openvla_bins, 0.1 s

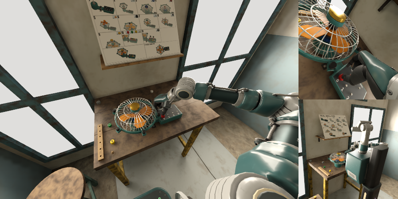R 64 69 576, 3 76 65, -76 -40 51, 14, tips 15 27 125, 15 67 126, 7 44 74, -10 40 66, -21 39 60. Base. Head -21 43. Camera 498, -2 -75 -66

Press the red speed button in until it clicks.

128 128 128 128 128 128 35 128 128 128 128 128 128 128 128 128 128 128 128 128 128 128 128 128 128 128 128
